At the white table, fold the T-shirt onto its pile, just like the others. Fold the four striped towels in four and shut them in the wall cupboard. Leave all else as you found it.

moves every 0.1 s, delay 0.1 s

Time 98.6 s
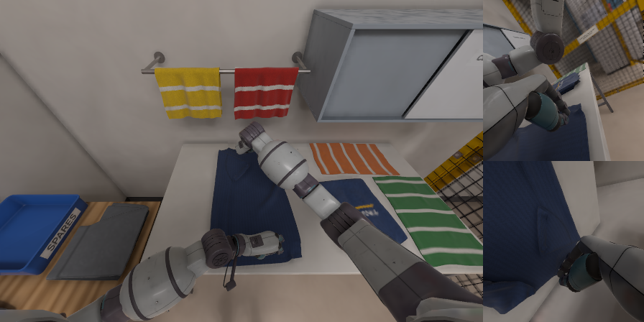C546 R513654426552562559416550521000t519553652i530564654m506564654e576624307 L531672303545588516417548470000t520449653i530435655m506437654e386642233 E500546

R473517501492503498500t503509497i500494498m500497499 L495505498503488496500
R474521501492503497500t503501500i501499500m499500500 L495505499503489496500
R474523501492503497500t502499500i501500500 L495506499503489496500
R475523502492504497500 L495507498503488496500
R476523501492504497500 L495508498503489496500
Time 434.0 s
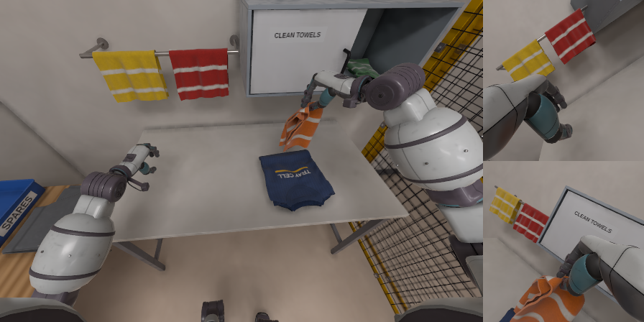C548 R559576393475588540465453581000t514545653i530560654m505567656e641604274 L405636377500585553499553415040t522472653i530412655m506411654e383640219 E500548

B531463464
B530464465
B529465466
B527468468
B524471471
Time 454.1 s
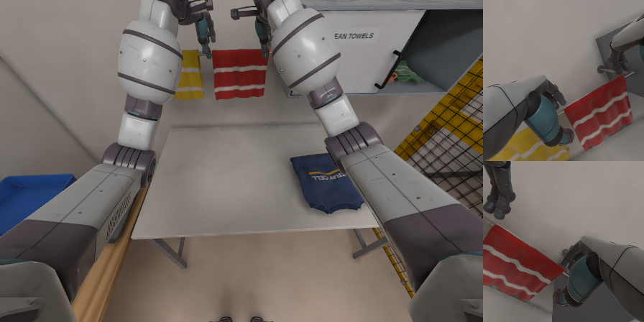C548 R523544447516591537501462592064t521516653i530600655m506600655e574576337 L471544445516592537495538408063t521484653i530400655m505400654e423586332 E500548

R503502528498499501500 L508502531498504501500e506478511
R503501526498499500500 L507502528499503500500e496475509
R502500520 L503501521499502500500e495480506
R500499512 L501499513500502500500
R500501505500500501500 L502501505
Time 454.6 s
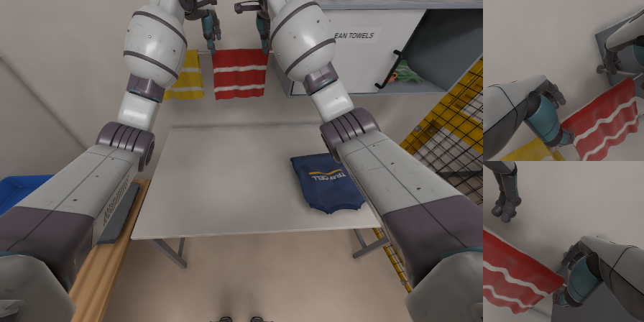C548 R524545461515593534500466594065t521516653i530601655m506601654e570569340 L474545459518593531489534406064t521484653i530400655m505399654e424575337 E500548

hold
hold
hold
R499502501 L499502501499500500500
R499502503499500500500 L499502503498500500500
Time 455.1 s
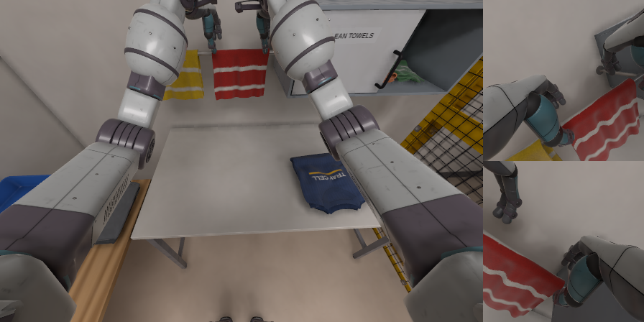C548 R524545461514593533500466594065t521516653i530601655m506601654e569569340 L474545460518593532488534407064t521484653i530400655m505399654e424575337 E500548

R499504506496500500500 L500504504496500500500
R499506507494500500500 L500506505495500501500
R499509507494500500500 L500508506494500501500
R499510507494500500500 L500510506494500501500
R499510506496500500500 L500511505496500500500
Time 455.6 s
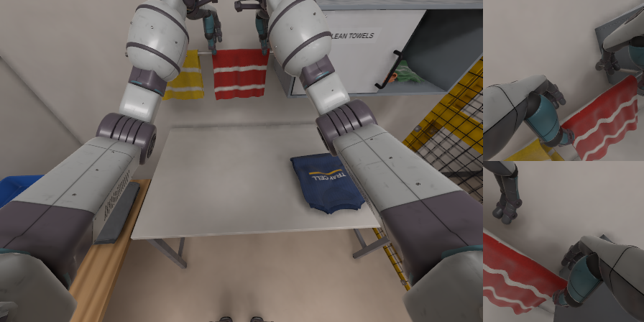C548 R524549464514596524500476597065t521516653i530601655m506601654e565564341 L474549462517596522488524404064t521484653i530400655m505399654e427570339 E500548

R500510504498500500500 L500510504498500500500
R501513503 L501512503
R501512503 L502512502
R501509502 L501509502
R501506502 L501506501
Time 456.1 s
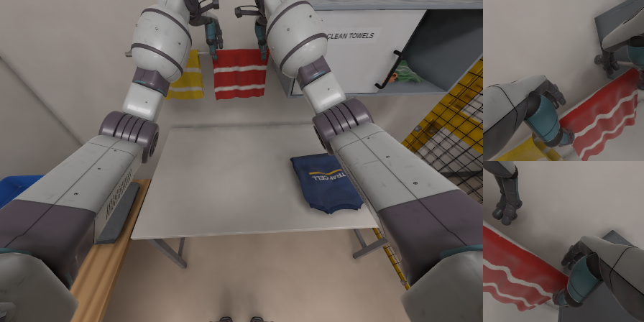C548 R524555466514597522500478597065t521516653i530601655m506601654e564566341 L474555464517596521488523403064t521484653i530400655m505399654e428572338 E500548

hold
L500501500
hold
hold
Rt500504500i500498500m500498500 Lt500496500i500502500m500502500
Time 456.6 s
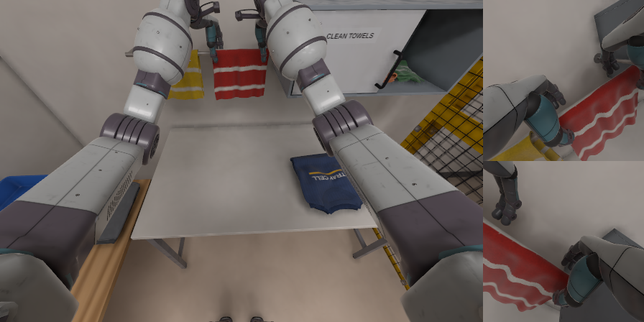C548 R524556466514596522500477597065t521516653i530601655m506601654e564566341 L474556464517596521488523403064t521484653i530400655m505399654e428572338 E500548

Rt500507500i500495500m500495500 Lt500493500i500505500m500505500
Ri500495500m500495500
Rt500504500i500495500m500495500 Lt500496500i500505500m500505500
Rt500503500i500495500m500495500 Lt500497500i500505500m500505500
Rt500503500i500495500m500495500 Lt500497500i500505500m500505500
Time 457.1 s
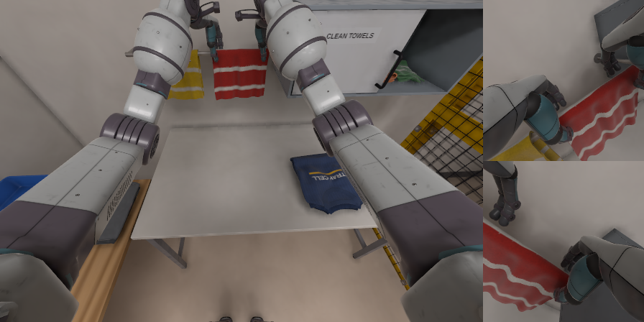C548 R524556466514596522500477597051t522523653i530594655m506594654e564566341 L474556464517596521488523403050t521477653i530407655m506406654e428572338 E500548

Rt500504500i500495500m500495500 Lt500497500i500505500m500505500
Rt500504500i500495500m500495500 Lt500497500i500505500m500505500
Rt500504500i500495500m500495500 Lt500497500i500505500m500505500
Rt500504500i500495500m500495500 Lt500497500i500505500m500505500
Rt500504500i500495500m500495500 Lt500496500i500505500m500505500
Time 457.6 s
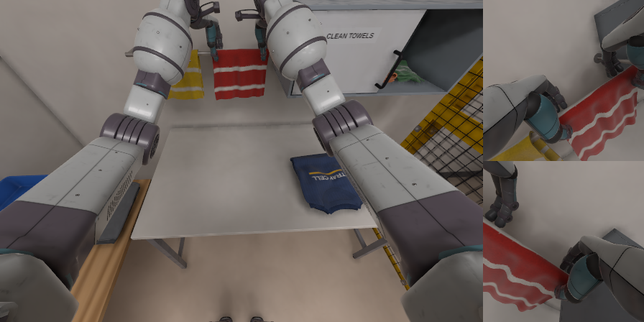C548 R524556466514596522500477597037t522528653i530585655m506586654e564566341 L474556464517596521488523403038t522473653i530415655m506415654e428572338 E500548

Rt499505500i500495500m500495500 Lt500496500i500505500m500505500
Rt499505500i500495500m500495500 Lt500496500i500505500m500505500
Rt500505500i500495500m500495500 Lt500496500i500505500m500505500
Rt500506500i500495500m500495500 Lt500496500i500505500m500505500
Rt500506500i500495500m500495500 Lt500496500i500505500m500505500
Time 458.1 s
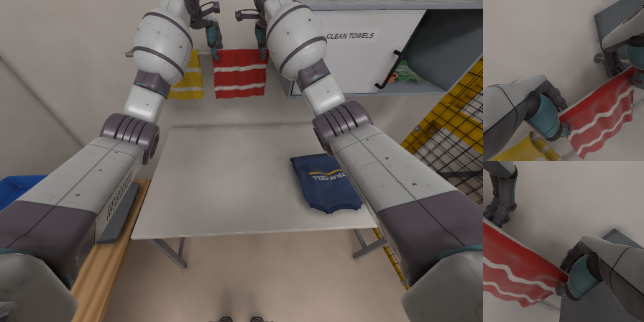C548 R524556466514596522500477597023t521533654i530577655m506577655e564566341 L474556464517596521488523403024t522467653i530423655m506423654e428572338 E500548

Rt500504499i500495500m500495500 Lt500495500i500505500m500505500
Rt500502499i500495500m500494500 Lt500494500i500506500m500505500
Ri500495500m500494499 Li500507499m500505500
Ri500494500m500493499 Lt500498499m500505500
Ri500494500m500498499 Li500503499m500505500
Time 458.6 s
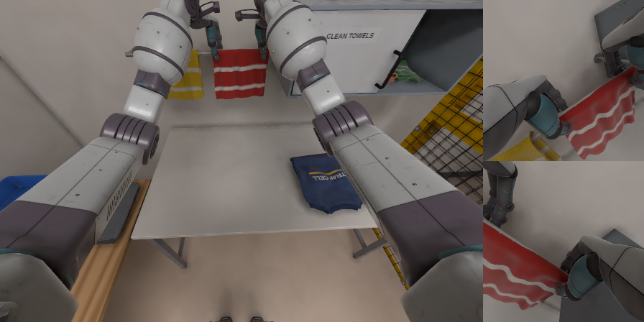C548 R524556466514596523500477597020t521532654i530571655m505574656e564566341 L474556464517596521488523403019t522467654i530426656m506429655e428572338 E500548

Ri500493499 Lm500506500
Rt500505499m500497498 Lm500507499
Rt501508499i500494498m500495499 Lm500508499
Rt501512498i500492497m501494498 Lt500495499i500505498m501504498
Rt501514497i500490496m501494498 Lt500491499i500508498m501504497
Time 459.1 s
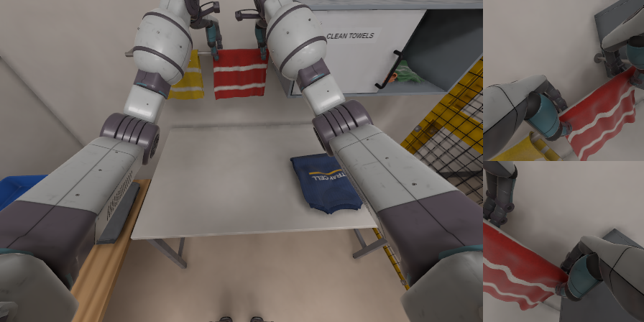C548 R524556466514596522500477597019t521532654i530569656m505573656e564566341 L474556464517596521488523403018t522468653i530426655m505433657e428572338 E500548

Rt501514497m501493498 Lt500487497i499510497m501505496
hold
hold
hold
Rm500494497 Lt500488498
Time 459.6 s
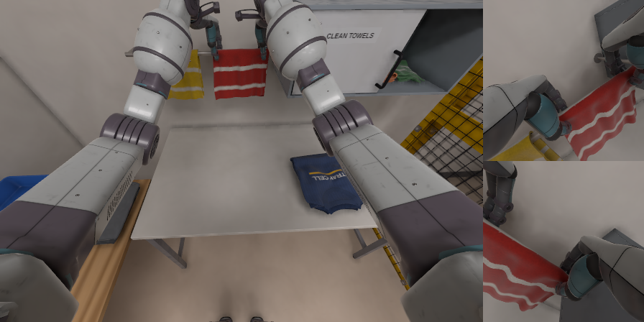C548 R524556466514596522500477597018t521533654i531569655m506572656e564566341 L474556464517596521488523403016t522466653i529427655m506432655e428572338 E500548

hold
hold
hold
hold
L500500499
hold
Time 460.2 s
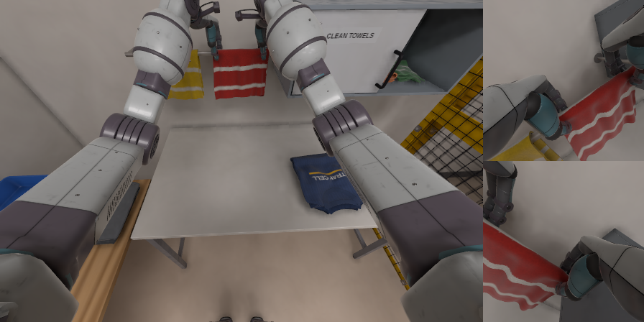C548 R524556466514597522500478597018t521533654i531569655m506572655e564566341 L474556464517596521488523403016t522466654i529427655m506432655e428572338 E500548

hold
hold
hold
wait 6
R500498498 L500499499
R500497498 L500497499
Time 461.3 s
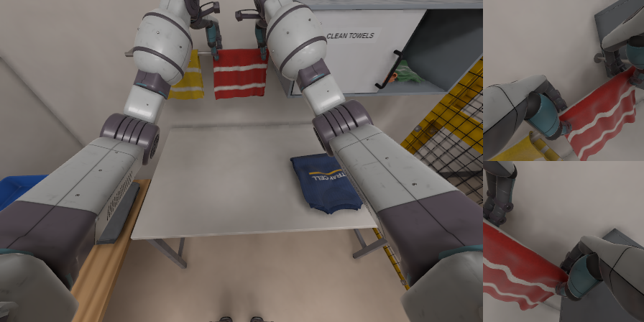C548 R524556466514597522500478597018t521533654i531569655m506573656e564566341 L474556464517596521488523403016t522466654i529427655m506432655e428572338 E500548

R500496498 L500496499
R499495498 L500495498m500506497
R499494498 L500494498
R500493497 L500493497500500500500
R500492496 L500493497
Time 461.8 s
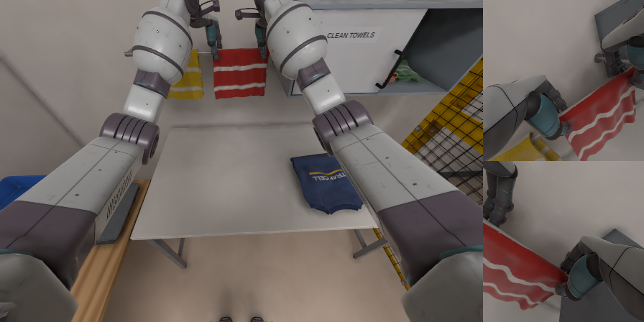C548 R524555465514597522500478597018t521532654i531569655m506572655e564565340 L474555463517596520488522403017t522468654i529427655m505432655e428572337 E500548

R500491496t501515497 L500493496m501507498
R499491496 L499492496t500485497
R499493496i499490497 L499493496i500510497
R500498497
R500504499m500495499 L500504499t500486497m501508497
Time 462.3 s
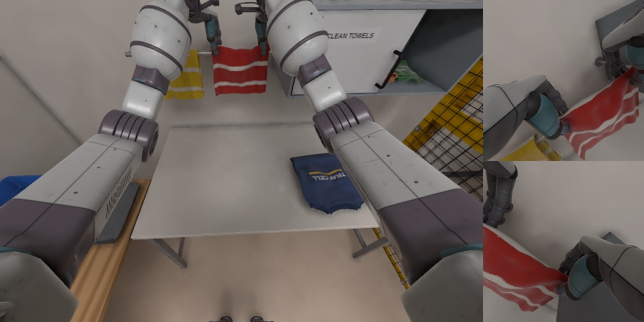C547 R524551466514596524500476597010t521538653i530568655m506568653e564563342 L474551464517596522488524404006t522460653i529434653m505433656e428570340 E500548

R500508502i499491497 L500508502i500504499
R500508503t501506498 L500506502t500493498i500505499
R500507502t501507498i499492497m500498499 L500505501t500492498
R500506501m500498499 L500504501i500505499m500508497
R500505501
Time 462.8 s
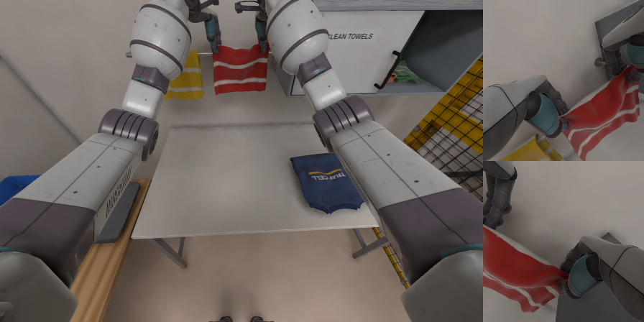C547 R524550466513596523500477597005t521541652i529566655m506566654e564563342 L474550463517596521488523403005t522460653i530435654m505434656e428570340 E500548

L500503501t500491498i500505498
R501504501 L500503500i500505498m501508497
hold
Ri500492498 Li500506498
Lm501509496
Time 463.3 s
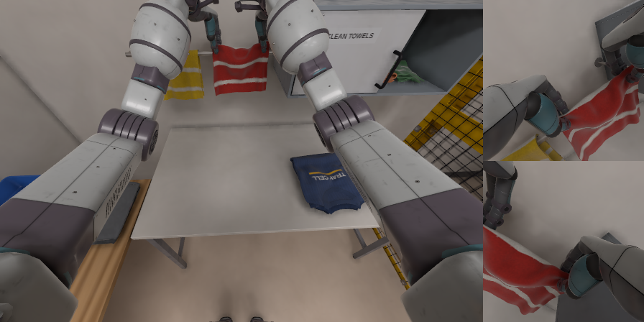C547 R524550465514596523500477597004t521542652i529565655m506566654e564563342 L474550463517596521488523403004t522459653i530435654m506434656e428569339 E500548

hold
Ri500492497m500498499
R500504500 L500503500
L500502500t500491497
R500503500t501507499 L500502499
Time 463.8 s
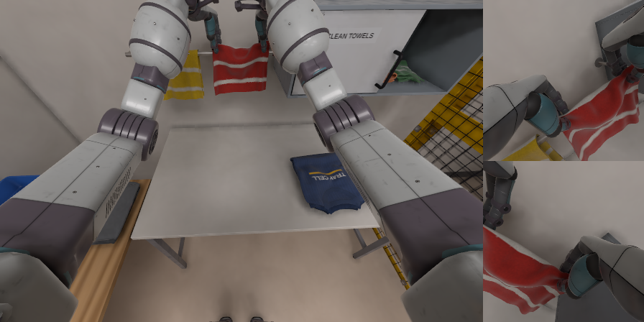C548 R524549465514596523500477597003t521542652i530564655m506566653e564563342 L474550463517596521488523403003t522459653i530435654m506436656e428569339 E500548

R500502499 L500502499t500491498
R500502499e503498500 L500502499
R500501499t501508498m500497499 L500502499
R501500500 L500501500
R500500500i500492498 L499501500i499506498
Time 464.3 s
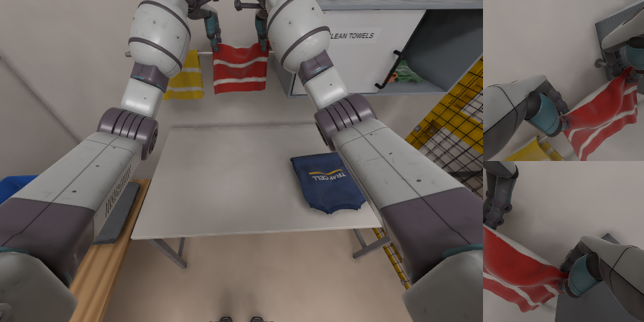C548 R524549465514596523500477597002t521542653i530564655m506565653e565562342 L474549463517596521488523403002t522458653i530435654m506437655e428569339 E500548

R500499500
R500499500 L500500500
R500499500t501509498i499492497m500497500 L500500500t500491497
R500499499i499492497 L500499499
R500499499t501510498 L500499499
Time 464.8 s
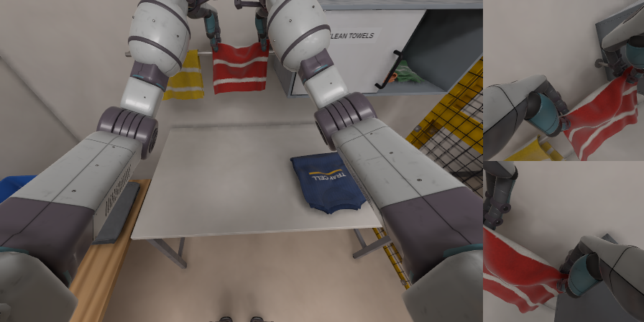C548 R524548464514596523500477597002t521541653i530563655m506564654e564561342 L474548462517596521488523403002t522459653i529436654m506438655e428568339 E500548

Rm500497499 L500499500m500505498
R500499500t501510498i499491497 L500499500
R500499500 L500499500
R500499500t501511497m501497499 L500499500
R500500500m501496499 L500499499
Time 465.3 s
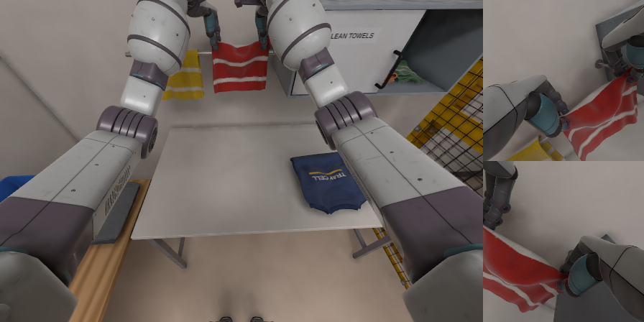C548 R524547464514596523500477597001t521541653i530563655m506563654e564561342 L474547462517596520488523403001t522459653i529436654m506438655e428568339 E500548

hold
hold
hold
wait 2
R500500500 L500501501
hold
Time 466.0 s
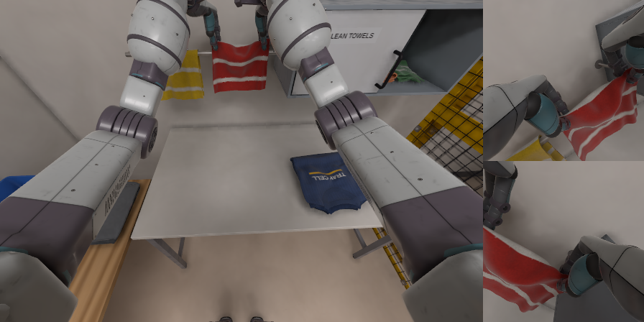C548 R524547464514596522500477597001t521541653i530562655m506563655e564561342 L474547462517596520488523403001t522459653i529436654m506438655e428568339 E500548

L500501500
R500501500
hold
hold
hold
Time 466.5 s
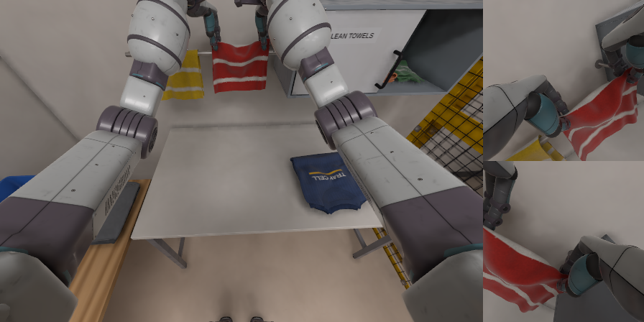C548 R524547464514596522500477597001t521541653i530562655m506563655e564561342 L474547462517596520488523403001t522459653i529436654m506438655e428568339 E500548

hold
Rt502520494i499486495m500495497 Lt501482495i500511496m500507496
Rt504530489i499479491m501491495 Lt503472490i499517492m501511494
Rt504534486i498477489m501490494 Lt503468488i499520491m501512494
Ri499476489
Li501521491m502511494
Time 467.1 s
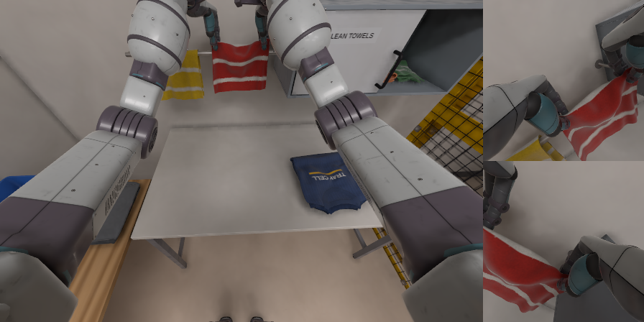C548 R524547464514596522500477597000t521543653i530562655m507562654e564561342 L474547462517596520488523403000t523457653i530436654m504441654e428568339 E500548

Rm500490495 Lt503468487
Rt504533487 Li498522490
Lt502467486
Rt504534486
Rm502490495
hold
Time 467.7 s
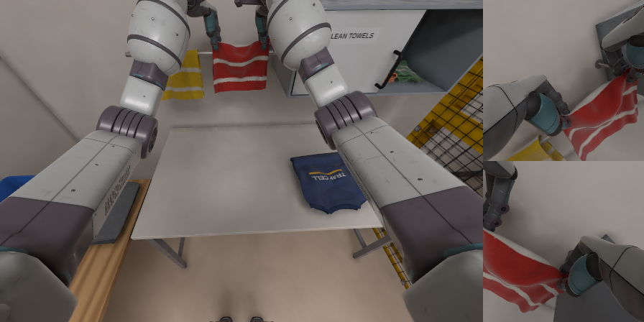C548 R524547464514596522500477597000t521543653i530562655m506561654e564561342 L474547462517596520488523403000t524458653i531437655m508440655e428568339 E500548

hold
R500495499501500500500 L498495499501500500500
R500490497503500500500 L495490497503500500500
R499481493505500500500 L491481493506499500500
R499477489507500500500 L489476488507499499500
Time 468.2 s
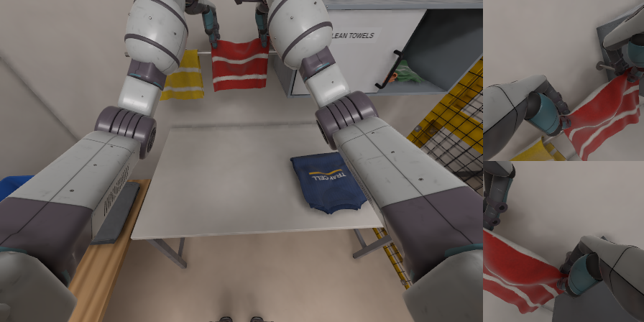C548 R523543463514595526500473596000t521543653i530562655m507561654e565561342 L472543461517595525489527404000t524458653i531437655m508440655e426569339 E500548

R499474485509499500500 L489474483508499499500
R498476481510498500500 L491476480509499499500
R497479476510498501500 L493479476510499499500
R497480472510498501500 L494480472510498500500
R496483469510497501500 L495483469510499500500
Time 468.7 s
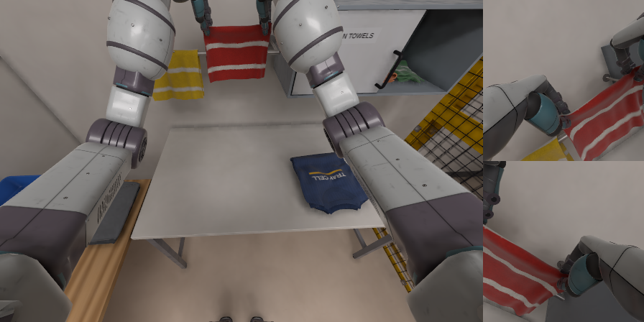C548 R522530453512589544498456590000t521543653i530562655m507562654e573568339 L468530450517589542492544411000t524457653i531437655m508440655e418576335 E500548

R497488467509497501500e519519491 L496487466510499500500
R498495466508497501500 L497494466508499500500
R498499466506498502500 L498499466507499501500t502467487e483521486
R498503465505499502500 L498502466506499501500
R499504464504499502500 L498505465505499501500m499511493
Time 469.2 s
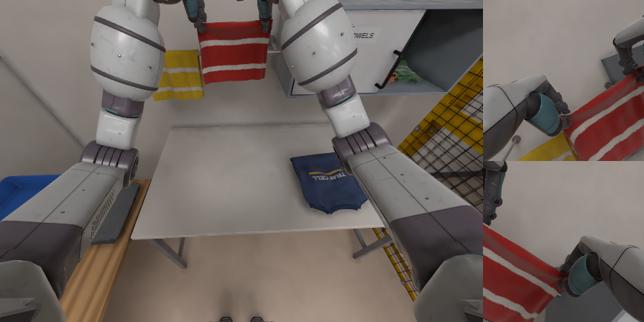C548 R521526435507581558496442582000t521543653i530563655m507562654e581580334 L466526432515581556493558419000t524457653i531437655m508439655e409588327 E500548

R499505464504499502500 L498505464504499501500
R499505465504499502500 L500505465504499502500
R500507468503499501500 L500506467504499502500
R500509470502499501500e511515488 L500509470502499502500
R499514472500498502500e511516488 L499514472500498502500
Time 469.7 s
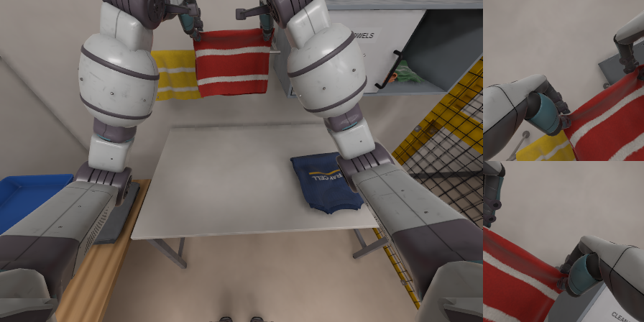C548 R520530415503576565496436576000t521543653i530563655m507562654e587591328 L465530412512576564493564424000t524457653i531436655m507439655e404599319 E500548

R500518473 L500517473499498502500
R501525474498499502500 L501524474498499502500
R500526475498499502500 L500526475498499502500
R500529477497498502500 L500529477498498502500
R500530479 L500530480498498502500
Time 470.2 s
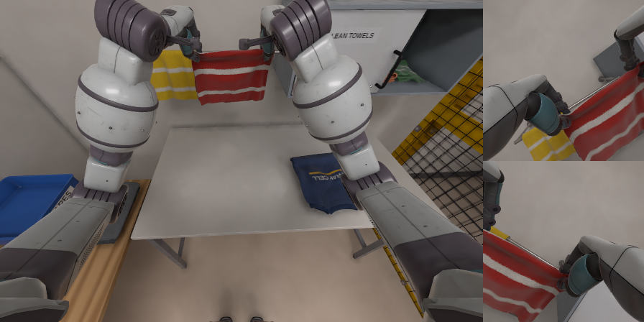C548 R520543401498578563496437578000t521543653i530563655m507562654e592603319 L465543399507578562494563422000t524457653i531436655m507439655e400608310 E500548

R501530483497498501500 L501529483497499502500
R501529486495498501500e509516484 L501529486495499502500
R501529489494498500500e509512486 L501529488494499501500
R501530490494498499500 L501530490494499501500
R501533491493498499500 L501532491494499501500
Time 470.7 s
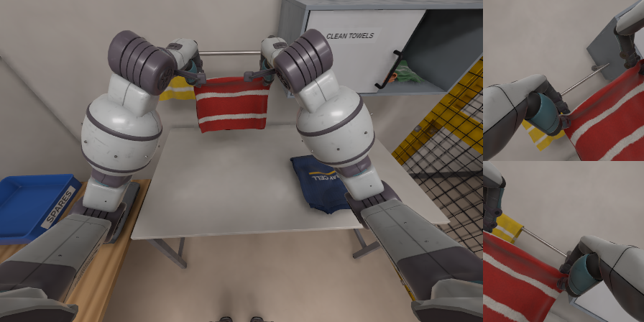C548 R520560394496583556493444583000t521543653i530563655m507562654e596612310 L465560391504583556494556417000t524457653i531436655m507439655e398616301 E500548

R501533491493498500500 L501532492494498501500
R501532493494497500500 L500532493494498500500e497510487
R501530495495497500500 L500531495494499500500
R501523498496498499500 L500524498495499501500
R500515499497499500500 L500515499
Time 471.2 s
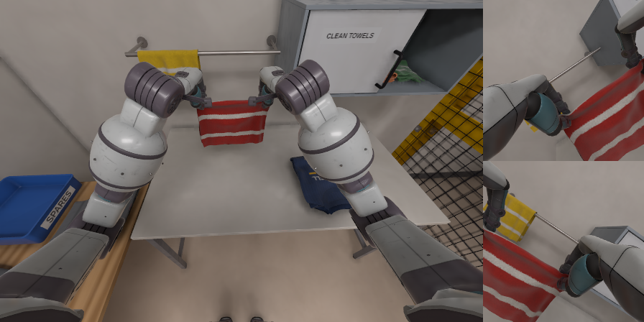C548 R521574391495588548489452587000t521543653i530563655m507562654e599619302 L466574388503588548495548412000t524457653i531437655m507439655e396622294 E500548

L500507500498500500500
R500503500499500500500
hold
hold
hold
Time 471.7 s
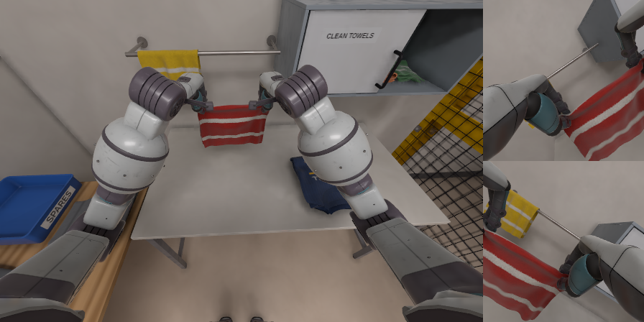C548 R521576391494588546489453588000t521543653i530563655m507562654e599619301 L466576388503588547495547412000t524457653i531437655m507439655e397623294 E500548

hold
hold
hold
hold
hold
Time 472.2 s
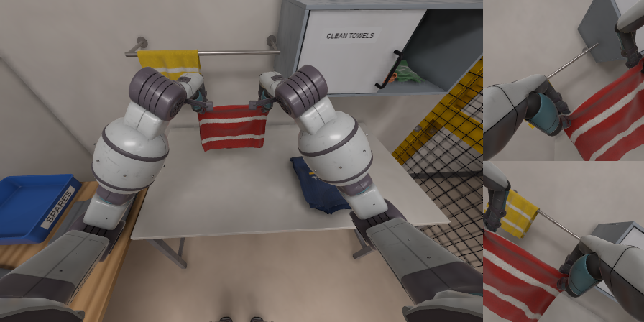C548 R521576391494588546489453588000t521543653i530563655m507562654e599619301 L466576388503588547495547412000t524457653i531437655m507439655e397623294 E500548

hold
hold
hold
hold
hold
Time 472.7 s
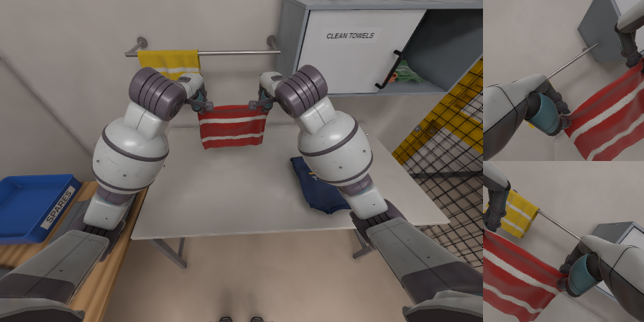C548 R521576391494588546489453588000t521543653i530563655m507562654e599619301 L466576388503588547495547412000t524457653i531437655m507439655e397623294 E500548

hold
hold
hold
hold
hold
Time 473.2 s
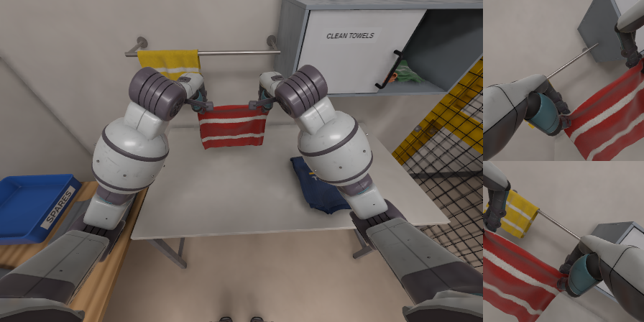C548 R521576391494588546489453588000t521543653i530563655m507562654e599619301 L466576388503588547495547412000t524457653i531437655m507439655e397623294 E500548

hold
hold
hold
hold
hold
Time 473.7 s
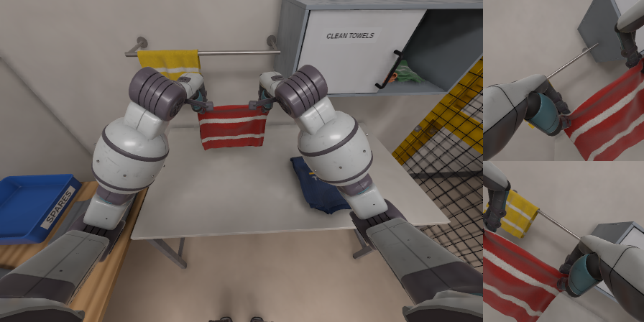C548 R521576391494588546489453588000t521543653i530563655m507562654e599619301 L466576388503588547495547412000t524457653i531437655m507439655e397623294 E500548

hold
hold
hold
hold
B500499501
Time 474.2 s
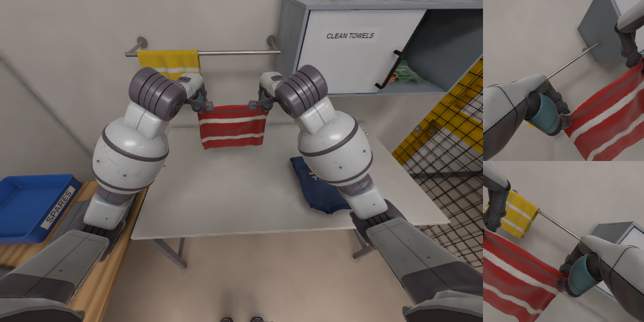C548 R521576391494588546489453588000t521543653i530563655m507562654e599619301 L466576388503588547495547412000t524457653i531437655m507439655e397623294 E500548

B499496504
B497492508
B494488512
B493485517
B491481521
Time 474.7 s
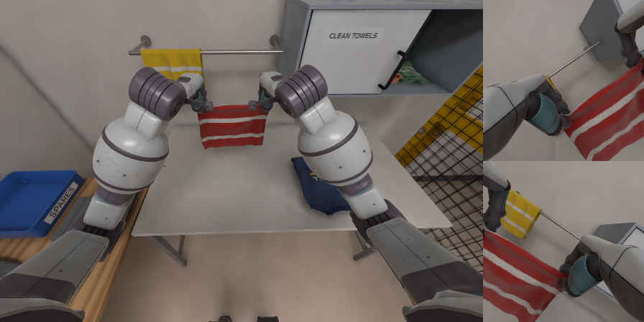C548 R521576391495588546489453588000t521543653i530563655m507561654e599619301 L466576388503588546495547412000t524457653i531437655m507439655e397623293 E500548

B490478525
B489474528
B488471531
B487469534
B486467536
